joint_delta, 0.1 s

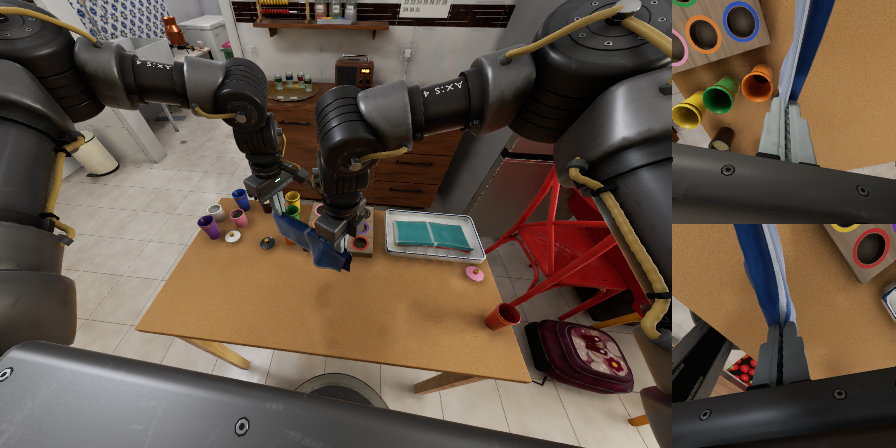R joints 113 -7 -104 101 -69 18 -44, 423 47 211, 0 0 -100, 89 -46 0, 2. L joints 114 30 -114 107 -72 16 49, 514 223 211, 0 -1 -100, -89 45 0, 2. Torso joints 741. Base. Camera 128 12 634, 64 10 -76, 15 -99 0

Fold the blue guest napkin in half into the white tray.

R501498500500499501501498 L501503500505501494497498 B500500441
